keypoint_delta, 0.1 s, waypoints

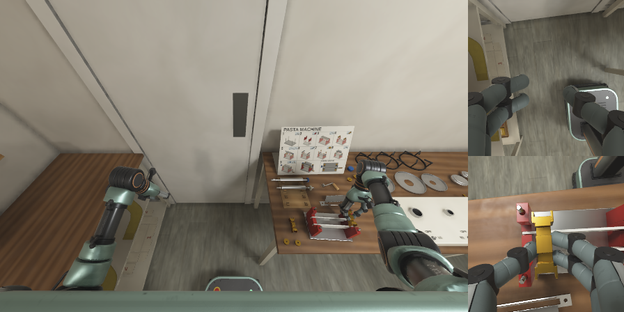R 517 711 263, -4 90 -43, -100 -2 6, 10, tips 0 -15 145, 12 12 146, -12 12 146. L -330 647 326, 0 97 24, 99 4 -16, 36, tips 0 27 146, 12 -26 147, -12 -26 147. Base. Head 0 49. Camera 843, 0 76 65, 100 0 0

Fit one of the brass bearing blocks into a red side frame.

R509500499489500501509500500t500519491i500484493m500485493 L500500500496499500505500498t500500500i500499500m500499500 B500500500 E505499
